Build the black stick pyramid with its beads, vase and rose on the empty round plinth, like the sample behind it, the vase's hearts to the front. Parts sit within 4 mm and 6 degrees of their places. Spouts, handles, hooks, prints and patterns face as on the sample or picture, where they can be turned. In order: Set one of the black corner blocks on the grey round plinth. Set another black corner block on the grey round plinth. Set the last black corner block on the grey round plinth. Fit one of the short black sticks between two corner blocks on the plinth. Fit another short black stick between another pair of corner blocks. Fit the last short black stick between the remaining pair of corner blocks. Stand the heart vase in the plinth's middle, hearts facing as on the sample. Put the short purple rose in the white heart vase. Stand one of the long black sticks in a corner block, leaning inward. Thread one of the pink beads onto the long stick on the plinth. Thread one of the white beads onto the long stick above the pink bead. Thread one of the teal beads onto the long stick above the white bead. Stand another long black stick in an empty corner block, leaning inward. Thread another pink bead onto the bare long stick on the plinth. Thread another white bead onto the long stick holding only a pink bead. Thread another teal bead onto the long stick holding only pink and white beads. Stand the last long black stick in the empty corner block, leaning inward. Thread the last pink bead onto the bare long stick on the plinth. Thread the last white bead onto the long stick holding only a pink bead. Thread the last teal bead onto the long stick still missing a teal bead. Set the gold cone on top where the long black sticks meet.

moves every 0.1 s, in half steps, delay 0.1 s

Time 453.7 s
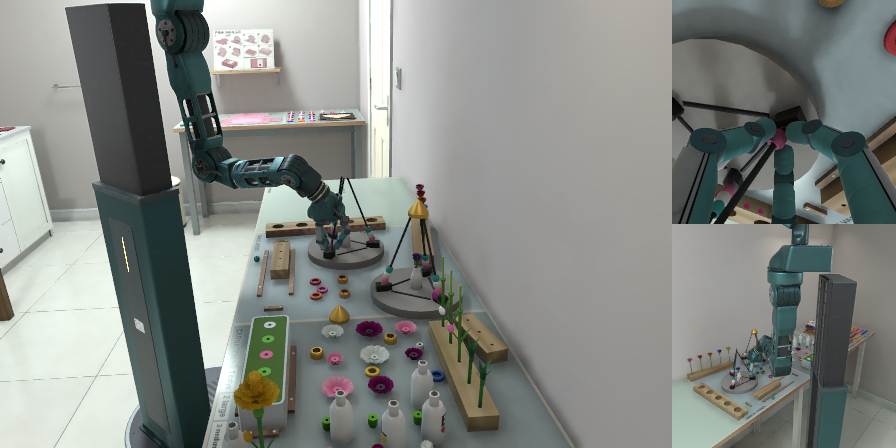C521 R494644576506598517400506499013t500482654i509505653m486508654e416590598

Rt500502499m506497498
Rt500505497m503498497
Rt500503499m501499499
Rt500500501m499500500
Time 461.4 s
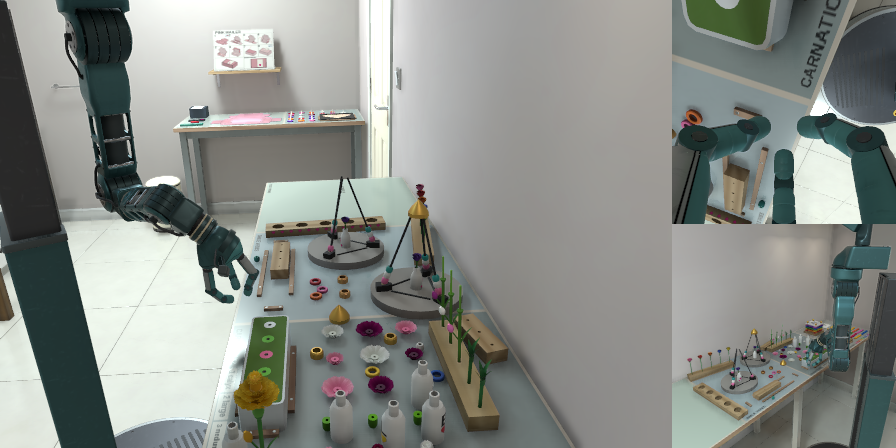C521 R443635498520596521405514528028t500478652i519511653m481511653e374590543

B501497455
B500497463
B499497471
B499497478
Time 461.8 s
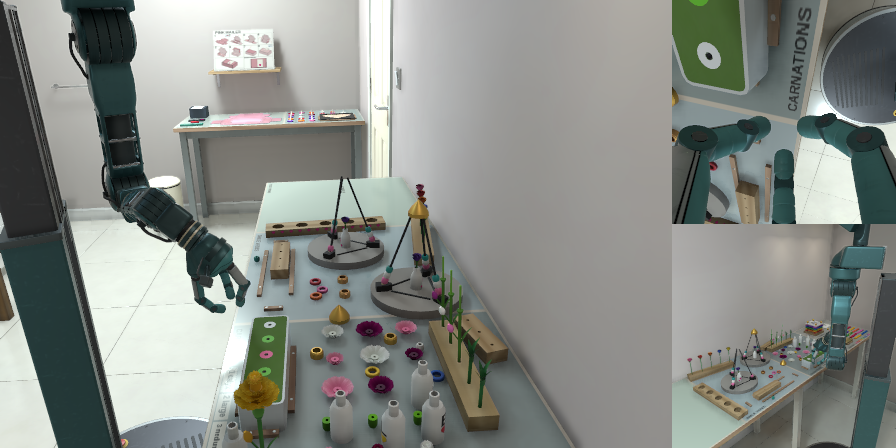C521 R441635489523596518409514540028t500478652i519511653m481511653e378590542

R501500502 B499496486
hold
hold
R514494497502500499500 B500500500
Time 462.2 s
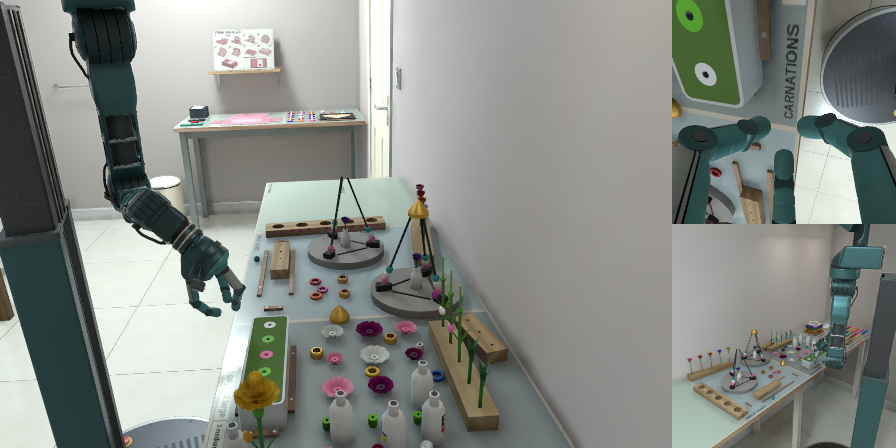C521 R440635486524596517411514544028t500478652i519511653m481511653e379590542

R529486491503498496500
R556476485503496494500
R580472478504494491500
R592472476504494491500
